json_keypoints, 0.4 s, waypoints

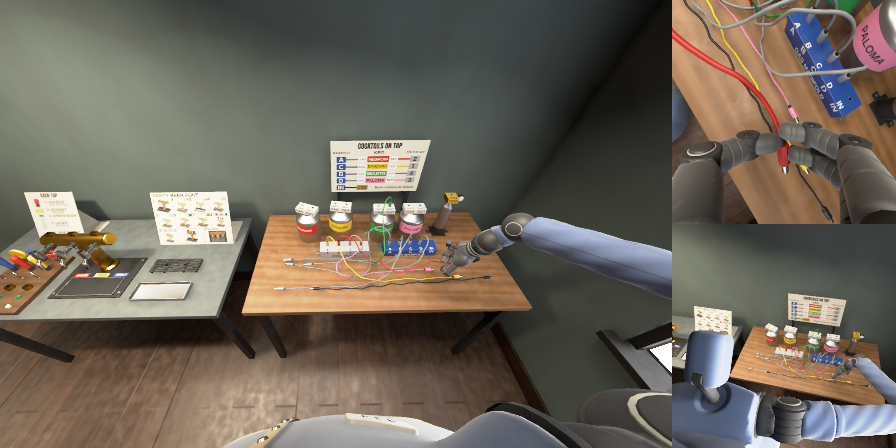R 687 -535 154, 33 15 -93, 79 -59 19, 2, tips 0 -15 159, 15 3 160, -15 15 161. Base. Camera 137 -17 971, 72 -5 -70, -8 -100 -1
{"arm": {"points": [647.0, -552.8, 265.5, 678.2, -528.7, 151.6, 695.2, -541.3, 155.7], "thumb": [0.0, -15.1, 158.5], "index": [15.2, 2.9, 159.6], "middle": [-15.2, 15.1, 161.0]}, "base": [0.0, 0.0, 0.000]}

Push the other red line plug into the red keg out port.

{"arm": {"points": [657.7, -472.7, 286.1, 707.9, -435.6, 183.1, 722.3, -448.8, 187.3], "thumb": [0.0, 0.9, 149.0], "index": [15.2, -9.5, 152.1], "middle": [-15.2, -0.9, 151.9]}, "base": [0.0, 0.1, 0.000]}
